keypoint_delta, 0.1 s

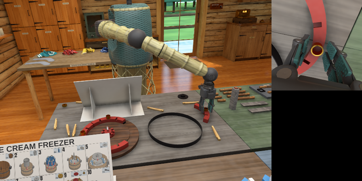R 419 654 1067, 0 100 0, 100 0 5, 44. Base. Camera 696, -2 43 90, 100 5 0

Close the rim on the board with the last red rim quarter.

R500506500500500500500500500 B500500500
